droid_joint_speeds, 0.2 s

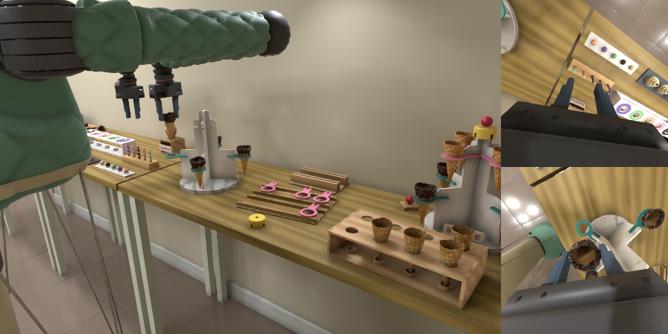R joints 90 5 -97 104 -93 83 10, 584 247 270, 0 0 -100, 100 -2 0, 53. L joints 107 85 -119 123 -96 78 -117, 567 511 243, -1 0 -100, -42 91 0, 39. Torso joints 857. Base. Camera -131 -1004 555, 62 71 -33, 74 -67 -4

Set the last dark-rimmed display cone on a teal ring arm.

[-0.12, -0.10, -0.11, -0.12, -0.14, -0.09, -0.07, 0.53, 0.00, -0.01, 0.00, 0.01, 0.00, 0.00, 0.01, 0.65, 0.001, 0.000, 0.000, 0.00]
